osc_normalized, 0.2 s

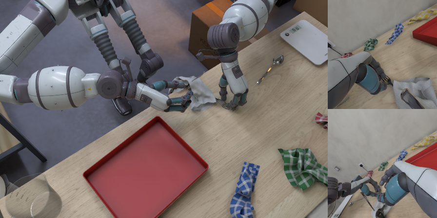R 661 -93 966, 9 94 -32, 100 -10 0, 26, tips 21 35 153, 30 81 154, 6 81 155. L 744 59 872, 1 -8 -100, -100 -5 -1, 13, tips 20 -41 153, 30 -75 155, 6 -75 154. Base. Camera 1069 -467 1790, -41 29 -87, 58 82 0

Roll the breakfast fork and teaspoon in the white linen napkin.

[0.000, 0.000, 0.000, 0.000, 0.000, 0.000, 0.56, 0.000, 0.000, 0.000, 0.000, 0.000, 0.000, 0.000, 0.000, 0.000, 0.122, 0.034, -0.005, 0.016, 0.018, -0.024, 0.73, 0.000, 0.000, 0.000, 0.000, 0.000, 0.000, 0.000, 0.000, 0.000, 0.000, 0.000, 0.000]
